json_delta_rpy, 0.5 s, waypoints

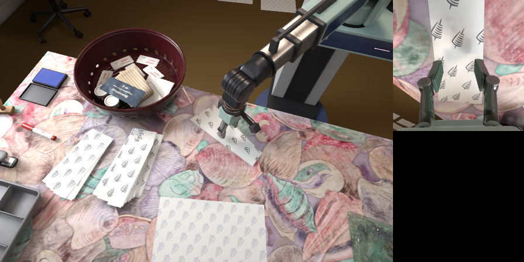R 556 -310 785, 0 0 -100, 87 -48 0, 51. Camera 1062 -284 1598, -49 -13 -86, -29 96 2

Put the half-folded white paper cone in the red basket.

{"arm": {"position": {"x": 1.1, "y": 1.0, "z": -20.9}, "rotation": {"roll": -0.1, "pitch": -0.1, "yaw": 0.0}, "grip": 0.28}}
